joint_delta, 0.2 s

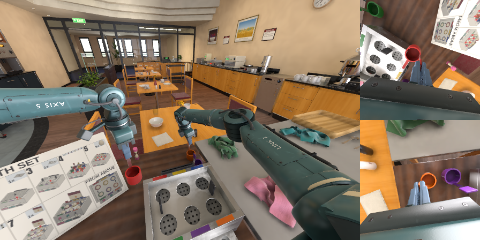R joints 88 18 -112 42 -89 79 -70, 630 -274 108, 1 -26 -96, -100 -9 1, 3. L joints 112 18 -106 89 -69 82 -5, 467 43 270, 0 0 -100, 95 32 0, 3. Torso joints 429. Base. Camera 115 -30 583, 82 -29 -49, -33 -94 0

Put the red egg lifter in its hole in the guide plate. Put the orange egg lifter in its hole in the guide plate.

R500499500500500500500497 L491428524494497493450497
